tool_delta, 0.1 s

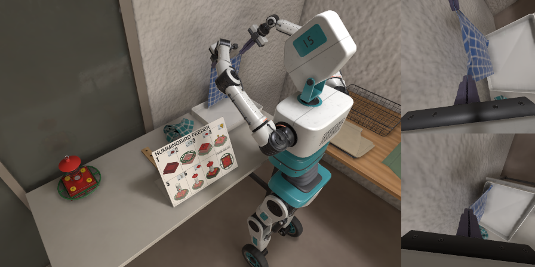R 261 747 1531, -55 81 21, 53 53 -66, 2. L 78 761 1382, -14 76 63, 51 60 -62, 2. Base. Camera 1120, 0 69 72, 100 0 0

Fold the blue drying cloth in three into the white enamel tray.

R500510498494500502498 L500510496498500499499 B500500500
